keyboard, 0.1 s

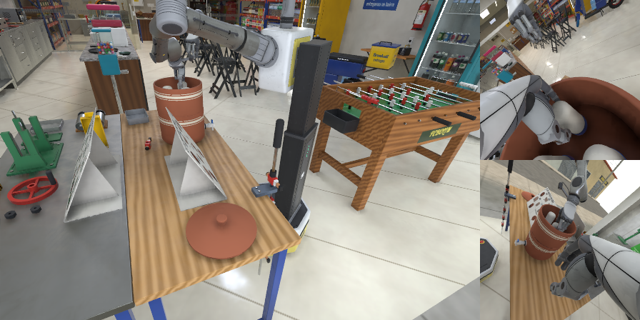R -277 292 1640, 0 100 0, -30 0 -95, 36, tips 14 25 134, 25 77 136, 6 77 136, -11 43 71. L -304 391 1340, 0 100 0, 9 0 -100, 38, tips 13 -14 134, 17 -88 136, 7 -47 80, -11 -43 71. Base. Camera 1481, 2 54 84, 100 -4 0

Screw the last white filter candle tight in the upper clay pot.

L> x1 index 0 3 0
